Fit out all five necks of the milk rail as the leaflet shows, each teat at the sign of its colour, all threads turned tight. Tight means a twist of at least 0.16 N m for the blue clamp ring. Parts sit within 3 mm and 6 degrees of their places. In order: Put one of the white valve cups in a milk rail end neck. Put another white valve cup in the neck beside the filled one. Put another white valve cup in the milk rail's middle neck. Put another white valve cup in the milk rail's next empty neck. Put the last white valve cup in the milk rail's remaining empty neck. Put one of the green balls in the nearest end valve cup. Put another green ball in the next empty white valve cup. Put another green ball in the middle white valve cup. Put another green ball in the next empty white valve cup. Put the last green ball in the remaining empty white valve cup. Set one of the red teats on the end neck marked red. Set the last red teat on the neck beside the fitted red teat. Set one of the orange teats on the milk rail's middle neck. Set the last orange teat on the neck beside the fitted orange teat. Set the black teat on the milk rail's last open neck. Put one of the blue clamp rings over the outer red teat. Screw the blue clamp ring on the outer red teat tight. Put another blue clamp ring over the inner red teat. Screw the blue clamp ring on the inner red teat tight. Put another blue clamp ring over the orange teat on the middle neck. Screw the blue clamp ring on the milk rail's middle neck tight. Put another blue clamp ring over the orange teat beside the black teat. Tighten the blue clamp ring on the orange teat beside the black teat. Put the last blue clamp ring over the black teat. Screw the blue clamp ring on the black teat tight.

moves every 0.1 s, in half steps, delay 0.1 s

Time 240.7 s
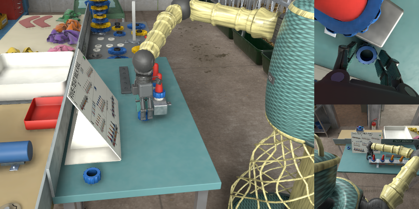C530 R490670535500600500528500404054e533586644

hold
R502500500500498500500
R502500500500498500494
R500500500
hold
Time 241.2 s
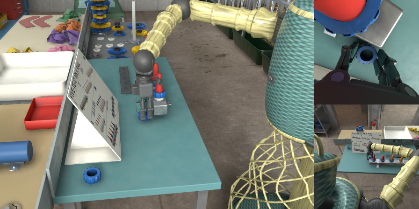C530 R490670535500600500529500404054e533586644

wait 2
R500482500500502500500
R500458500500504500500
R496424504500512500500e509466509
R493398513500522500500e516458517
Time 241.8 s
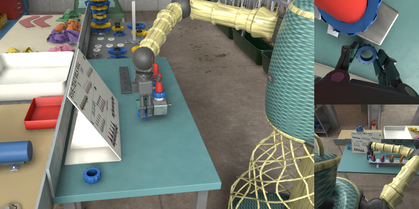C530 R490664535500600500526500403054e534582645

R483390532500536500500e524450526
R473396553502546500500e529454529
R463418578502556500500e538466541
R461444598500562500500e549476554
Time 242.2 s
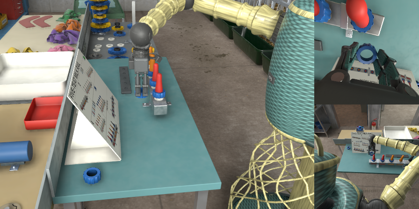C530 R485641544500600500496500400054e541572652

R474456611500564500500e558484561
R489456618502564500500e564488564
R505458618502562500500e573490568
R515458619502564500500e579492567
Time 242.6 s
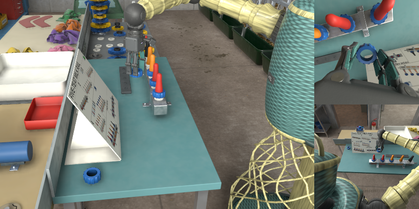C530 R480630569500600500449500414054e556569667

R521458619502564500500e580496563
R525458616502564498500e582500561
R529458616502564498500e581502555
R531460616502562500500e583504551
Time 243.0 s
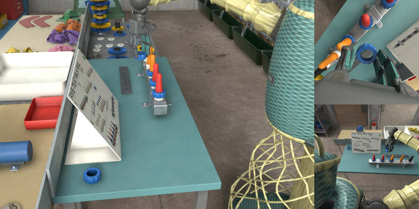C530 R485621596500600500414500449054e574569680

R531468618502558500500e583508547
R529476618502552500500e580516543
R526496604502542500500e567522534
R522514584502530498500
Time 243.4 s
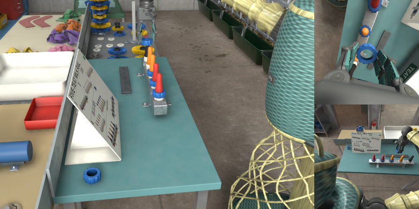C530 R492615622500600500401500489054e592573690

R515526549502516498500
R506528520502508500500
R500520504
R500510500
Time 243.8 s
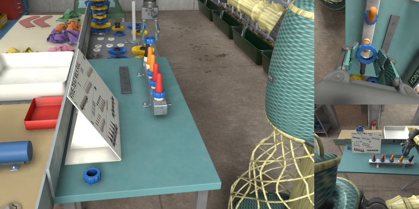C530 R494620631500600500400500501054e597575692

hold
hold
hold
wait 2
R502510498500488500500
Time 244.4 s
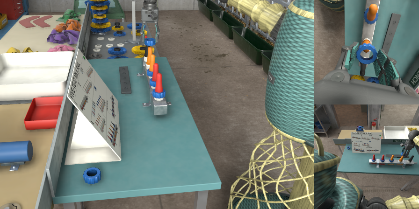C530 R494621632500600500400500501054e597575692

R502526498500474500500
R502546500500456500500
R500562500498438500500
R500570500498430500500e502526504
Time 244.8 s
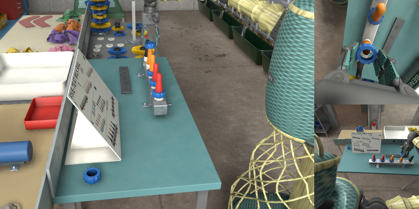C530 R494631632501600500405501468054e598578693

R500570498500426502500
R502558498500426502500
R502542498500426500500
R502530498500430500500
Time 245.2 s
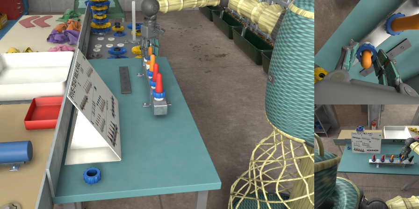C530 R494643632500600500432500427054e597581693

R500524498500436500500
R500516498500452500500
R500512500500470500500
R500512500498484500500
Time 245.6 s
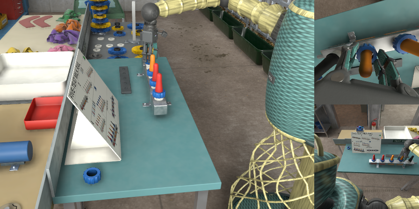C530 R495647632500600501468501405054e597582693

Re502512502
hold
hold
R500500500
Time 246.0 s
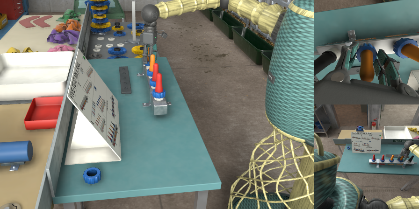C530 R494649632500600499472499404054e598583693

R500502500502508500500
R500502500502542500500
R500502500502578500500
R500502500502594500500
